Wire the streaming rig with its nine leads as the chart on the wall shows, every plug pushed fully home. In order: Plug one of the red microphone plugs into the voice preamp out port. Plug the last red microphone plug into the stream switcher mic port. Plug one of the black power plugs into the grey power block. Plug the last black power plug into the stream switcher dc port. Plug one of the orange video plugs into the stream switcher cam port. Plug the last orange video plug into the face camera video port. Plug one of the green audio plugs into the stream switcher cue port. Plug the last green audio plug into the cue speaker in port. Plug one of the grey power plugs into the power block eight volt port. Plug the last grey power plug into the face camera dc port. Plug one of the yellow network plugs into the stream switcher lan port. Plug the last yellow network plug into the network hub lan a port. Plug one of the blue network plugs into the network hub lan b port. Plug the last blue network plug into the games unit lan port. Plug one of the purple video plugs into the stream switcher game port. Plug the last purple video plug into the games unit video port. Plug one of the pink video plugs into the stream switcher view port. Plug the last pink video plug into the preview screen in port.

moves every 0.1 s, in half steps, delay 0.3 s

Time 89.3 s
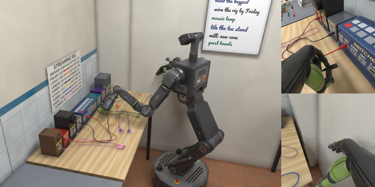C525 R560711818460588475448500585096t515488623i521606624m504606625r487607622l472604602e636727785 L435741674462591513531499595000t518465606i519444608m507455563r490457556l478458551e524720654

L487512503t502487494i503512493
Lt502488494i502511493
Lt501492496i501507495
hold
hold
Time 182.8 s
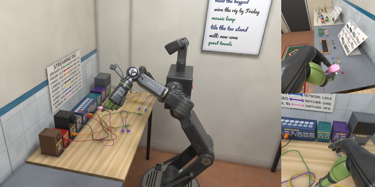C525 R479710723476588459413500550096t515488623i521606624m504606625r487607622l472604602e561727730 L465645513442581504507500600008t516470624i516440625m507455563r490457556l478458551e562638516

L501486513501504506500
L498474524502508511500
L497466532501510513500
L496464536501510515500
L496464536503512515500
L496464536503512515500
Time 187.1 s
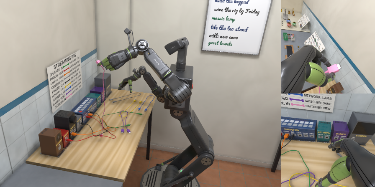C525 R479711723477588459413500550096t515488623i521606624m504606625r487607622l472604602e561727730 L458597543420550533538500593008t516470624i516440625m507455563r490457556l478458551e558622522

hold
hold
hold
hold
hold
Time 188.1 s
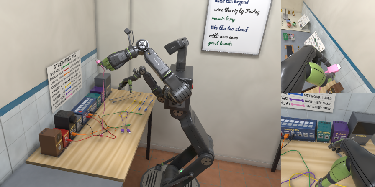C525 R479711723477588459413500550096t515488623i521606624m504606625r487607622l472604602e561727730 L458597543420550533538500593008t516470624i516440625m507455563r490457556l478458551e558622522

hold
hold
hold
hold
hold
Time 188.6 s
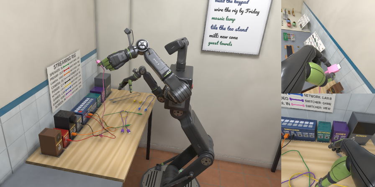C525 R479711723477588459413500550096t515488623i521606624m504606625r487607622l472604602e561727730 L458597543420550533538500593008t516470624i516440625m507455563r490457556l478458551e558622522

hold
hold
hold
hold
hold
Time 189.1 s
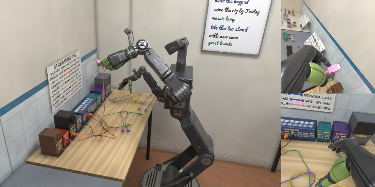C525 R479711723477588459413500550096t515488623i521606624m504606625r487607622l472604602e561727730 L458597543420550533538500593008t516470624i516440625m507455563r490457556l478458551e558622522

hold
hold
hold
L502490499
L503482497
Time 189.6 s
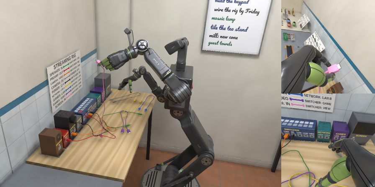C525 R479711723477588459413500550096t515488623i521606624m504606625r487607622l472604602e561727730 L458597543420550533538500593008t516470624i516440625m507455563r490457556l478458551e558622522

L503478497
L501478496
L501476496
L503478497
L503478497502500500500
L501478496
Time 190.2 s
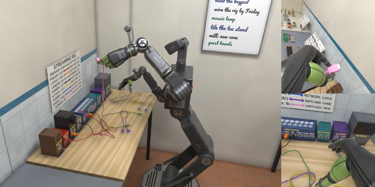C525 R479711723477588459413500550096t515488623i521606624m504606625r487607622l472604602e561727730 L458594542420550533538500593008t516470624i516440625m507455563r490457556l478458551e558620523

L501478496
L503480497
L502486499
hold
hold
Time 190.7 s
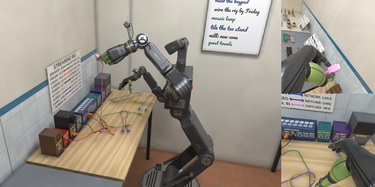C525 R479711723477588459413500550096t515488623i521606624m504606625r487607622l472604602e561727730 L458588540420550533538499593008t516470624i516440625m507455563r490457556l478458551e558616525

L503498503
hold
hold
hold
hold
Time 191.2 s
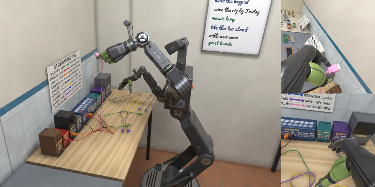C525 R479711723477588459413500550096t515488623i521606624m504606625r487607622l472604602e561727730 L458587540420550533538499593008t516470624i516440625m507455563r490457556l478458551e558615526

hold
hold
hold
hold
hold
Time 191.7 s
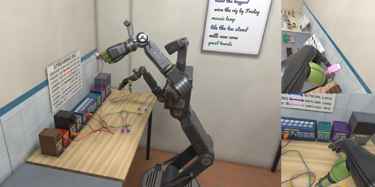C525 R479711723477588459413500550096t515488623i521606624m504606625r487607622l472604602e561727730 L458587540420550533538499593008t516470624i516440625m507455563r490457556l478458551e558616525

hold
hold
hold
hold
hold
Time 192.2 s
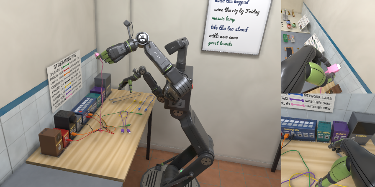C525 R479711723477588459413500550096t515488623i521606624m504606625r487607622l472604602e561727730 L458587540420550533538499593008t516470624i516440625m507455563r490457556l478458551e558616525

hold
hold
hold
hold
hold
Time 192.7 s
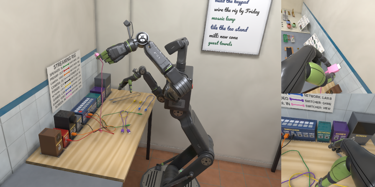C525 R479711723477588459413500550096t515488623i521606624m504606625r487607622l472604602e561727730 L458587540420550533538499593008t516470624i516440625m507455563r490457556l478458551e558616525

hold
hold
hold
hold
hold
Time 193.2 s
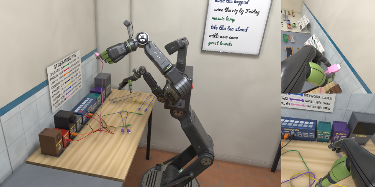C525 R479711723477588459413500550096t515488623i521606624m504606625r487607622l472604602e561727730 L458587540420550533538499593008t516470624i516440625m507455563r490457556l478458551e558616525

hold
hold
Lt501487497
hold
hold
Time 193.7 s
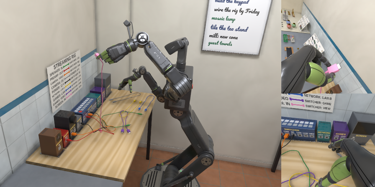C525 R479711723477588459413500550096t515488623i521606624m504606625r487607622l472604602e561727730 L458587540420550533538499593008t516470624i516440625m507455563r490457556l478458551e558616525

hold
hold
hold
hold
hold
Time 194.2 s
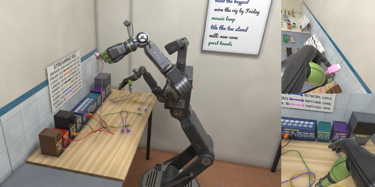C525 R479711723477588459413500550096t515488623i521606624m504606625r487607622l472604602e561727730 L458587540420550533538499593008t516471625i516440625m507455563r490457556l478458551e558616525

hold
hold
hold
hold
hold
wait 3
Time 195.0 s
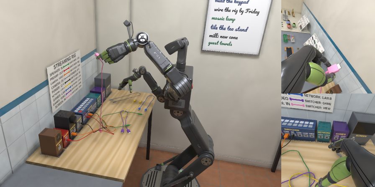C525 R479711723477588459413500550096t515488623i521606624m504606625r487607622l472604602e561727730 L458587540420550533538499593008t516471625i516440625m507455563r490457556l478458551e558616525

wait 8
L510498521498506500500
L519498541498512500500
L528496558500516500500
L530496566500518500500
L531498571500520500500
L532500573500520500500
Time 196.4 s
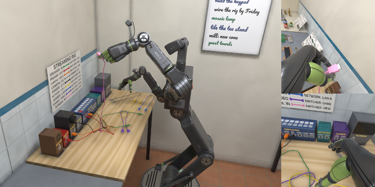C525 R478711723477588459413500550096t515488623i521606624m504606625r487607622l472604602e561727730 L460587545422550537543500590008t516471625i516440625m507455563r490457556l478458551e559616525

L532500573500520500500
L531498571500522500500
L531498571500522500500
L531500571500520500500t502483495i503516494
L530500573500520500500t501486496i502513495
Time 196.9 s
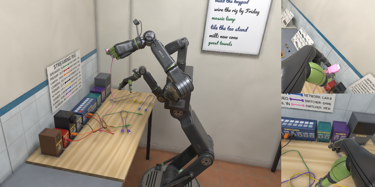C525 R479711723477588459413500550096t515488623i521606624m504606625r487607622l472604602e561727730 L468588564430550551558500581008t516471625i516440625m507455563r490457556l478458551e560616525

L530498573500522500500
L528500572498522500500
L529500570500520500500i502513496
L531500571500520500500
L529498568500520500500
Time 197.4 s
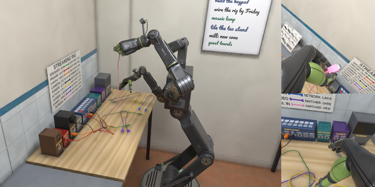C525 R479711723476588459413500550096t515488623i521606624m504606625r487607622l472604602e561727730 L476588584441550563573500569008t516471625i516440625m507455563r490457556l478458551e561614526

L524498557500518500500
L517498543500512500500
L511498523500506500500
hold
L502498500
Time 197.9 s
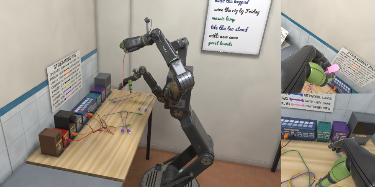C525 R479711723476588459413500550096t515488623i521606624m504606625r487607622l472604602e561727730 L483588601452550572583500556008t516471625i516440625m507455563r490457556l478458551e561610529

hold
hold
hold
hold
hold
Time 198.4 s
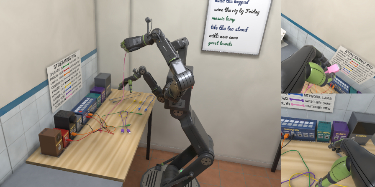C525 R479711723476588459413500550096t515488623i521606624m504606625r487607622l472604602e561727730 L484588603453550573584500554008t516471625i516440625m507455563r490457556l478458551e562609530

hold
L504506511500506500500
L505516524500514500500
L504528538500520500500
L505536548500526500500
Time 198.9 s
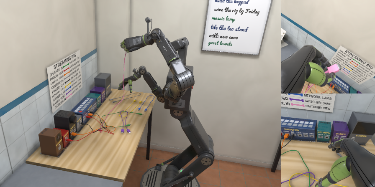C525 R479711723476588459413500550096t515488623i521606624m504606625r487607622l472604602e561727730 L484588603453550573584500554008t516471625i516440625m507455563r490457556l478458551e561609529

L505542557500530502500
L507544559500532502500t501485496i502515495
L506546561500534500500
L506544561502534500500t501482494i503518493
L506544561502532500500t502479494i504520492
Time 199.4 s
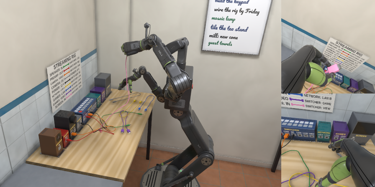C525 R479711723476588459413500550096t515488623i521606624m504606625r487607622l472604602e561727730 L485598615470550581594501534008t516471625i516440625m507455563r490457556l478458551e557613527

L507544559500532500500t502476492i504523490
L506544561500532500500t502474491i504525489
L506544561500532500500t503472489i501528486
L505542559500530500500t506472489i498528485
L504538552500528500500t509472489i501528486
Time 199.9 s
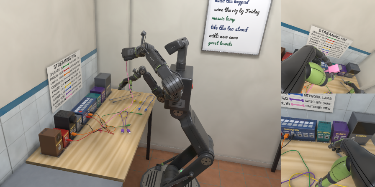C525 R479711723476588459413500550096t515488623i521606624m504606625r487607622l472604602e561727730 L488610631496550586600500504007t515470625i522440626m507455563r490457556l478458551e548615527

L505528540500522500500i503527487
L504518526502514500500
L505508513t502474491i504524490
L505500503500502500500t499483495i503516494r500500499
Lt498487496i502512495
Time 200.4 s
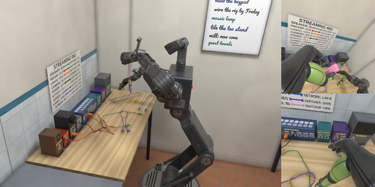C525 R478711723477588459413500550096t515488623i521606624m504606625r487607622l472604602e561727730 L489620645517550585598500480007t519470625i516441625m507455563r490457556l478458551e538613531

Lt498487496i502513495
L500500500
hold
L502500500
L502500499
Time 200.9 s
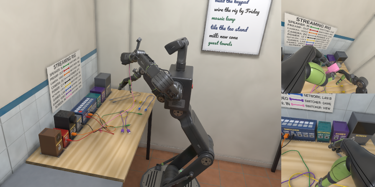C525 R479711723477588459413500550096t515488623i521606624m504606625r487607622l472604602e561727730 L490621646519550585598500479008t519470625i516440625m507455563r490457555l478458551e536613532

hold
hold
hold
Lt498487497 B500497500
B499489500
